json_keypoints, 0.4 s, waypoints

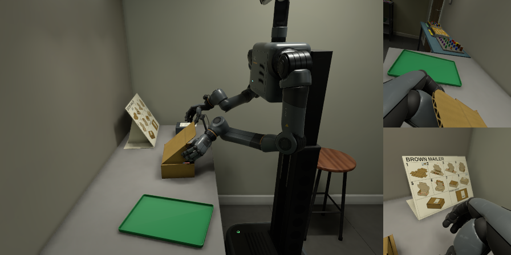R 436 -225 1003, 45 25 -86, 57 -82 6, 50, tips 17 13 124, 27 80 125, 6 80 124, -16 80 121. L 482 90 947, 78 -19 -60, -15 -98 12, 0, tips 17 -37 123, 24 -50 124, 6 -51 124, -13 -50 121. Base. Camera 490 1115 1462, -4 -94 -35, -100 5 -2
{"right": {"points": [381.8, -255.0, 1105.9, 415.9, -196.0, 1001.1, 455.7, -253.6, 1005.1], "thumb": [16.5, 13.4, 123.6], "index": [26.6, 80.2, 124.7], "middle": [5.6, 80.0, 124.2], "ring": [-15.6, 80.2, 120.9]}, "left": {"points": [388.7, 112.8, 1018.8, 480.6, 80.0, 948.3, 483.6, 99.6, 945.8], "thumb": [16.6, -36.6, 122.8], "index": [23.7, -50.0, 123.9], "middle": [5.6, -51.3, 124.5], "ring": [-12.9, -50.5, 120.9]}, "base": [0.0, 0.0, 0.000]}

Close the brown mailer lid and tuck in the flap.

{"right": {"points": [447.8, -216.4, 1171.8, 451.0, -192.0, 1049.2, 499.7, -242.0, 1060.9], "thumb": [16.3, 13.0, 123.6], "index": [26.3, 80.7, 124.1], "ring": [-15.7, 80.3, 120.9]}, "left": {"points": [392.9, 113.9, 1017.2, 483.5, 80.4, 945.2, 486.5, 100.2, 942.6], "thumb": [23.4, -68.5, 107.7], "index": [22.7, -35.1, 117.0], "middle": [5.6, -43.7, 120.3], "ring": [-11.9, -42.4, 116.7]}, "base": [0.1, 0.0, 0.000]}
